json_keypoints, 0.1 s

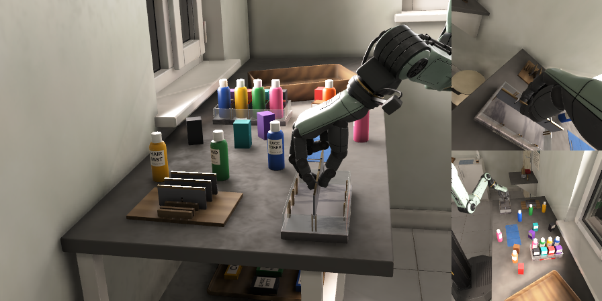R 414 366 87, 5 -6 -100, 100 -7 6, 0, tips 19 47 148, 31 65 150, 8 65 149, -13 52 67. Base. Camera 393 1310 482, 18 -92 -34, -98 -17 -6
{"arm": {"points": [407.4, 373.7, 206.3, 403.8, 366.7, 86.2, 423.7, 365.3, 87.3], "thumb": [19.4, 47.1, 148.1], "index": [30.8, 64.7, 150.0], "middle": [8.4, 65.2, 149.4], "ring": [-13.5, 52.0, 67.2]}, "base": [0.0, 0.0, 0.000]}

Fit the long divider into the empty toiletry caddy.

{"arm": {"points": [407.6, 370.4, 202.9, 403.8, 366.8, 82.6, 423.7, 365.4, 83.7], "thumb": [20.8, 54.5, 146.3], "index": [30.1, 61.0, 148.3], "middle": [7.6, 61.3, 147.7], "ring": [-13.4, 52.1, 67.2]}}
